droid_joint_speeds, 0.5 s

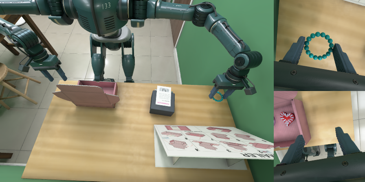R joints 118 55 -112 124 95 -71 67, 413 -184 139, 21 13 -97, 0 -99 -13, 65. L joints 115 74 -117 61 100 -78 -15, 475 620 125, 21 1 -98, 0 -100 -1, 58. Torso joints 266. Base. Camera 758 225 670, -48 -1 -88, -3 100 1

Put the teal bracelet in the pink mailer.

[0.00, 0.00, 0.00, 0.00, 0.00, 0.00, 0.00, 0.41, 0.10, 0.14, 0.04, 1.08, -0.26, -0.02, 0.96, 0.52, -0.001, 0.000, 0.000, 0.000]
